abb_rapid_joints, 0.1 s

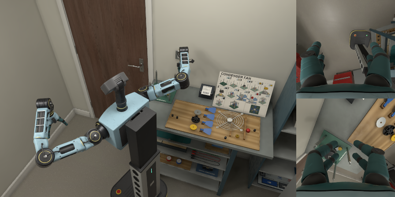R joints 70 136 -70 80 -79 101 -18, 54 -697 250, -6 1 -100, -82 57 6, 36, tips 18 -26 131, 19 26 131, -19 26 131, -19 -26 131. L joints 128 80 -94 121 -65 115 -44, 338 321 314, 0 0 -100, 0 -100 0, 112, tips 19 66 131, 19 -66 131, -19 -66 131, -19 66 131. Torso joints 732. Base. Camera -752 657 1457, 48 -54 -69, -77 -64 -4
T_ROB_R: MoveAbsJ [69.8,136.1,-69.7,80.4,-79.1,101.0,-17.9], vmax, fine, tool0;
T_ROB_R: g_MoveTo 35.7;
T_ROB_R: Set_thumb [18.3,-25.7,130.8];
T_ROB_R: Set_index [18.6,26.2,131.3];
T_ROB_R: Set_middle [-18.6,25.9,131.0];
T_ROB_R: Set_ring [-18.6,-25.8,130.9];
T_ROB_L: MoveAbsJ [128.2,79.6,-94.0,120.7,-65.4,114.7,-43.6], vmax, fine, tool0;
T_ROB_L: g_MoveTo 111.7;
T_ROB_L: Set_thumb [18.6,66.1,131.1];
T_ROB_L: Set_index [18.6,-66.1,131.0];
T_ROB_L: Set_middle [-18.6,-66.1,131.0];
T_ROB_L: Set_ring [-18.6,66.1,131.0];
Set_torso [732.1];
Set_base [0.0,0.0,0.0];

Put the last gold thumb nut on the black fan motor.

T_ROB_R: MoveAbsJ [72.8,137.7,-71.3,79.0,-82.2,101.2,-45.3], vmax, fine, tool0;
T_ROB_R: g_MoveTo 35.4;
T_ROB_R: Set_index [18.6,26.1,131.3];
T_ROB_R: Set_middle [-18.6,26.0,130.9];
T_ROB_R: Set_ring [-18.6,-25.8,130.8];
T_ROB_L: MoveAbsJ [128.2,79.5,-94.0,120.7,-65.3,114.7,-43.6], vmax, fine, tool0;
Set_base [-0.2,-0.1,0.0];
